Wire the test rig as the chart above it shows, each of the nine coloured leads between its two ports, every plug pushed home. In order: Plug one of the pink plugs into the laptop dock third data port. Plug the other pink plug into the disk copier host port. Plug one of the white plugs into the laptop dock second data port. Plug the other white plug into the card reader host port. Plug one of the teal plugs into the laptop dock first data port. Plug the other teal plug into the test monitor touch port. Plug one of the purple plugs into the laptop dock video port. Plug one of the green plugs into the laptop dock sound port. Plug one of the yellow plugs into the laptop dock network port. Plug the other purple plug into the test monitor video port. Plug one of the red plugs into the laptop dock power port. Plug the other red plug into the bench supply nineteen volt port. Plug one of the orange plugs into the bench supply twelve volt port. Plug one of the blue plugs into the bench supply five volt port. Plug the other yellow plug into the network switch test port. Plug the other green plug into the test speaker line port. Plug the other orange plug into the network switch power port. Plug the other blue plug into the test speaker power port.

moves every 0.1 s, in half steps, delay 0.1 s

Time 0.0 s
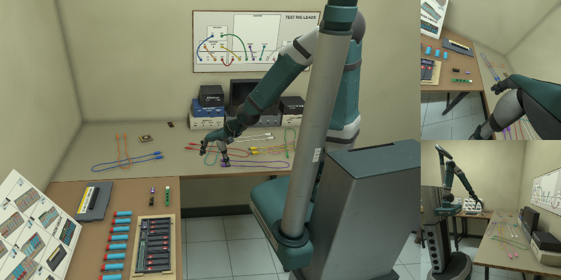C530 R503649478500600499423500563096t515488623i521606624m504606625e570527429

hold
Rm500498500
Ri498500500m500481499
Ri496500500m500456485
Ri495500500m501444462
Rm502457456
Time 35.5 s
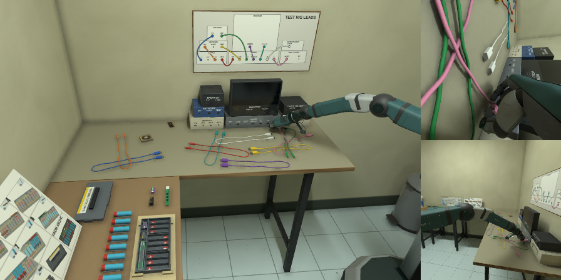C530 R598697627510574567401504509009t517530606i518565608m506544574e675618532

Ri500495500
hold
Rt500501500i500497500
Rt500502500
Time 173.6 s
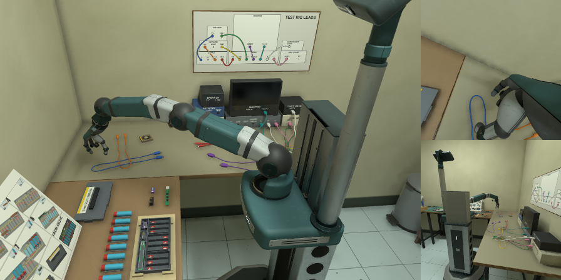C530 R376677526520598493410521538045t515506620i515588622m507543574e475611485

B516500500
B508500500
hold
B501500500
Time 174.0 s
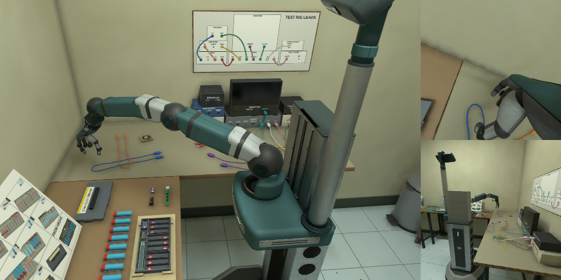C530 R370677526520598493410521538045t515506620i515588622m507543574e468611485

B502500501
B503500501
B504500500
B505500500
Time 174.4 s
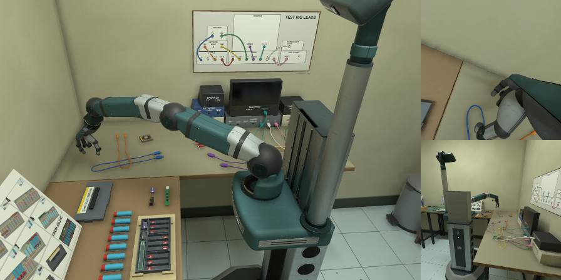C530 R369677525520598493410521538045t515506620i515588622m507543574e467611484

B506500500
B507500500
B508500500
B509500500
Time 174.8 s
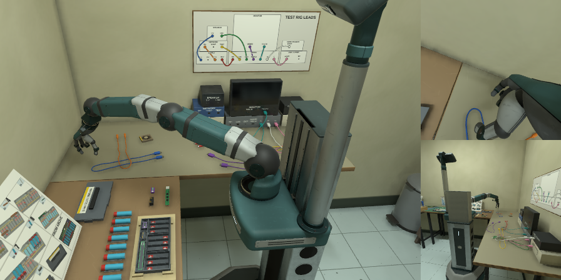C530 R367677525520598493410521538045t515506620i515588622m507543574e465611484

B510500500
B510500500
B510500500
B511500500
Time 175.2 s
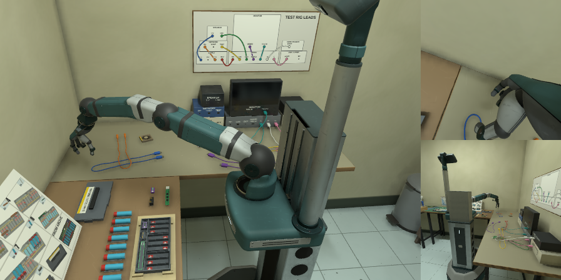C530 R363677525520598493410521538045t515506620i515588622m507543574e461611484

B511500500
B512500500
B511500500
B511500499
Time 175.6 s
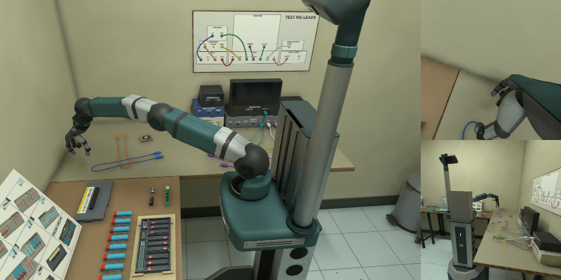C530 R358677524520598493410521538045t515506620i515588622m507543574e456611483

B511500499
B511500500
B511500500
B510500500
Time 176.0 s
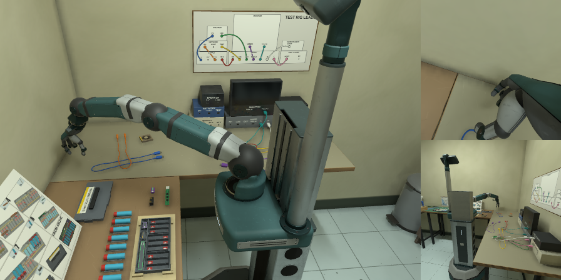C530 R354677524520598493410521538045t515506620i515588622m507543574e452611483

B510500500
B509500500
B508500500
B507500500
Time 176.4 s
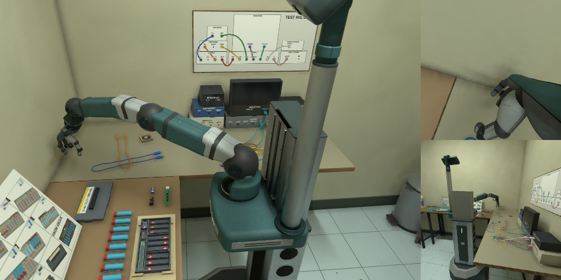C530 R350677524520598493410521538045t515506620i515588622m507543574e448611483

B506500500
B505500500
B504500500
B503500500
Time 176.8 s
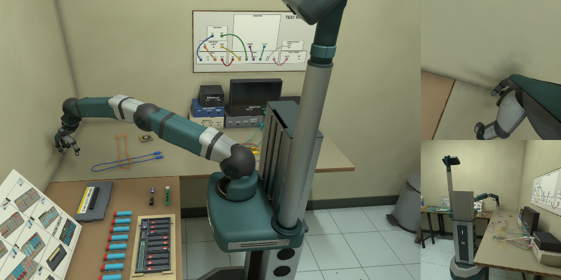C530 R348677524520598493410521538045t515506620i515588622m507543574e445611482

B502500500
hold
hold
B501500500
